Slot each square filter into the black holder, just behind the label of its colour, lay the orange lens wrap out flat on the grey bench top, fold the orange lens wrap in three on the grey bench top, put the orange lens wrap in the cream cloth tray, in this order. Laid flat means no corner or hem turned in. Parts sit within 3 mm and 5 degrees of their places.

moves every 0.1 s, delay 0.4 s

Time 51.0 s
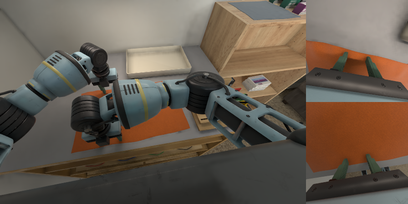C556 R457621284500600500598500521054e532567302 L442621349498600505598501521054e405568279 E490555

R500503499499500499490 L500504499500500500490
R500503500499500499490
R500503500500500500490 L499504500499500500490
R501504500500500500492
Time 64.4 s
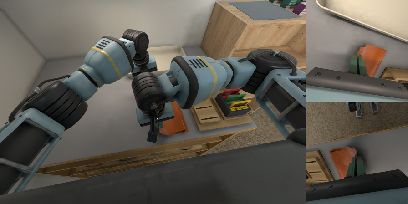C556 R504610295518598504404518480003e570555310 L491610354517599503596483521003e440562287 E490555

hold
hold
R501492500500499500500e501488501 L499493500500499500500
R502482501500497500500e500476502 L498483500500497499500
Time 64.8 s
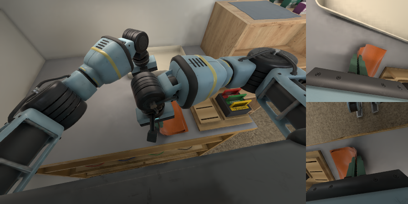C556 R504610295518598504404518480003e570555310 L491610354517599503596483521003e440562287 E490555

R504469501500495499500e501468502 L496468499501496498500
R506460501500494498500e502458501 L493460498500494498500
R506455504501492499500e506455499 L491454498500492498500
R507458506501490499500e508457496 L489458498500490498500
R508464509501487498500e508465495 L485465498501487498500
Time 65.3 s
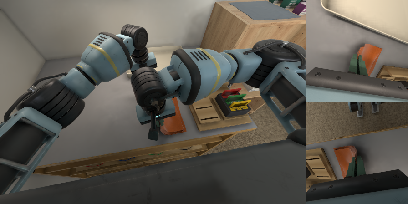C556 R505605295518598504404518477003e570550311 L490605354518598504595482524003e439561288 E490555

R509472513501484498500e510476495 L480473498501485499500
R509477515500483498500 L477477498501483499500
R508479517501482498500e511478493 L476479498500482498500
R507483519501482498500e511480493 L476484498500482498500
